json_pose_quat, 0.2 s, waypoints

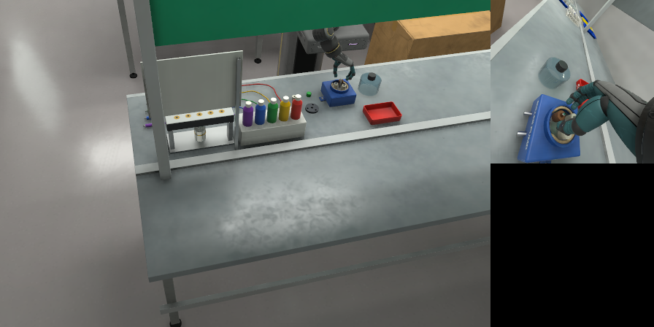R 439 -38 97, 0 0 -100, 44 90 0, 33, tips 13 15 105, 20 61 105, 5 61 105. Base. Camera 1865 -761 1249, -66 16 -74, 19 98 3
{"arm": {"position": [0.439, -0.038, 0.097], "rotation": [0.001, -0.228, -0.974, 0.000], "gripper": 0.033, "thumb": [0.013, 0.015, 0.105], "index": [0.020, 0.061, 0.105], "middle": [0.005, 0.061, 0.105]}, "base": [0.000, 0.000, 0.000]}

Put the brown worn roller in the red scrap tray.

{"arm": {"position": [0.439, -0.038, 0.079], "rotation": [0.000, -0.235, -0.972, 0.000], "gripper": 0.025, "thumb": [0.013, 0.019, 0.105], "index": [0.020, 0.056, 0.105], "middle": [0.005, 0.056, 0.105]}}
